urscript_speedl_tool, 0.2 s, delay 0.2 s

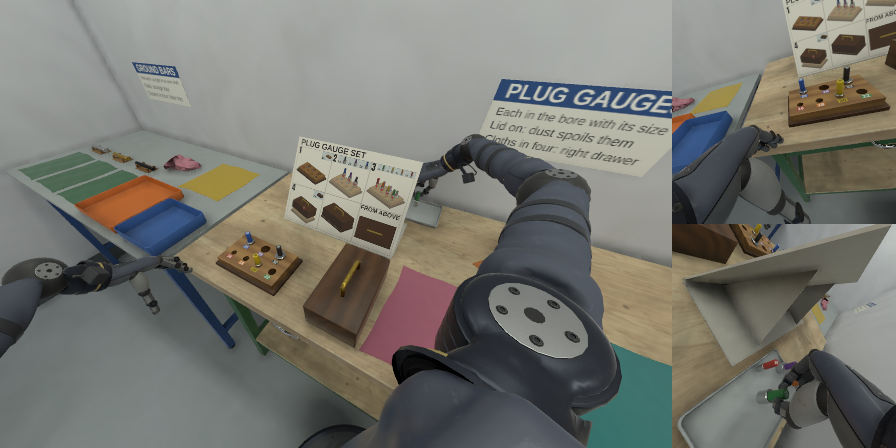R 300 456 683, 4 97 25, -99 0 15, 2, tips 15 35 123, 16 60 125, 7 45 63, -10 42 56, -22 42 51. L -424 507 325, 33 94 -3, -17 3 -98, 96, tips 15 12 123, 21 -106 124, 4 -106 125, -13 -107 122, -28 -104 102. Base. Head -41 41. Camera 1451, 0 66 75, 100 0 0

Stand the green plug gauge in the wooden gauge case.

speedl(in_tool([0.071, -0.052, -0.045, 0.15, 0.04, 0.58]), a=5) # right
rq_move(255) # right
set_thumb([0.000, 0.000, 0.000]) # right
set_index([0.000, 0.000, 0.000]) # right
set_middle([0.000, 0.000, 0.000]) # right
set_ring([0.000, 0.000, 0.000]) # right
set_little([0.000, 0.000, 0.000]) # right
speedl(in_tool([0.000, 0.000, 0.000, 0.00, 0.00, 0.00]), a=5) # left
rq_move(0) # left
set_thumb([0.000, 0.000, 0.000]) # left
set_index([0.000, 0.000, 0.000]) # left
set_middle([0.000, 0.000, 0.000]) # left
set_ring([0.000, 0.000, 0.000]) # left
set_little([0.000, 0.000, 0.000]) # left
set_base([0.000, 0.000, 0.00])
set_head([0.00, 0.00])
